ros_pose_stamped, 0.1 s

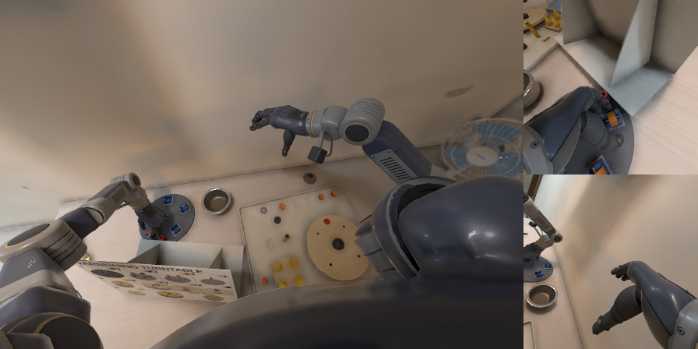R 432 -147 421, 32 27 -91, 70 58 42, 96, tips 15 -12 123, 21 106 124, 4 106 125, -13 107 122, -28 104 102. L 425 364 40, -15 43 -89, 66 71 24, 36, tips 15 -11 125, 15 -81 126, 6 -44 74, -10 -40 66, -21 -39 60. Base. Head -17 57. Camera 102 -19 786, 52 -16 -84, -30 -95 0
right_pose: {position: {x: 0.4323, y: -0.1474, z: 0.4207}, orientation: {x: 0.413, y: 0.885, z: 0.193, w: 0.091}}
right_gripper: {position: 0.0960}
right_thumb: {thumb_x: 0.0150, thumb_y: -0.0120, thumb_z: 0.1231}
right_index: {index_x: 0.0211, index_y: 0.1057, index_z: 0.1242}
right_middle: {middle_x: 0.0040, middle_y: 0.1063, middle_z: 0.1253}
right_ring: {ring_x: -0.0125, ring_y: 0.1067, ring_z: 0.1216}
right_little: {little_x: -0.0281, little_y: 0.1044, little_z: 0.1022}
left_pose: {position: {x: 0.4253, y: 0.3644, z: 0.0399}, orientation: {x: -0.331, y: -0.914, z: -0.184, w: 0.147}}
left_gripper: {position: 0.0364}
left_thumb: {thumb_x: 0.0151, thumb_y: -0.0108, thumb_z: 0.1246}
left_index: {index_x: 0.0151, index_y: -0.0805, index_z: 0.1259}
left_middle: {middle_x: 0.0058, middle_y: -0.0437, middle_z: 0.0738}
left_ring: {ring_x: -0.0099, ring_y: -0.0402, ring_z: 0.0656}
left_little: {little_x: -0.0214, little_y: -0.0388, little_z: 0.0597}
base: {forward: 0.0000, left: 0.0000, turn_left: 0.000}
head: {pan: -0.305, tilt: 0.996}

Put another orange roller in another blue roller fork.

right_pose: {position: {x: 0.4319, y: -0.1480, z: 0.4208}, orientation: {x: 0.413, y: 0.885, z: 0.194, w: 0.091}}
right_thumb: {thumb_x: 0.0149, thumb_y: -0.0120, thumb_z: 0.1231}
right_ring: {ring_x: -0.0126, ring_y: 0.1067, ring_z: 0.1216}
left_pose: {position: {x: 0.4219, y: 0.3601, z: 0.0408}, orientation: {x: -0.333, y: -0.913, z: -0.183, w: 0.148}}
left_gripper: {position: 0.0424}
left_thumb: {thumb_x: 0.0149, thumb_y: -0.0109, thumb_z: 0.1246}
left_index: {index_x: 0.0151, index_y: -0.0945, index_z: 0.1239}
left_middle: {middle_x: 0.0058, middle_y: -0.0437, middle_z: 0.0733}
left_ring: {ring_x: -0.0099, ring_y: -0.0402, ring_z: 0.0655}
left_little: {little_x: -0.0213, little_y: -0.0390, little_z: 0.0598}
base: {forward: -0.0001, left: -0.0001, turn_left: 0.000}
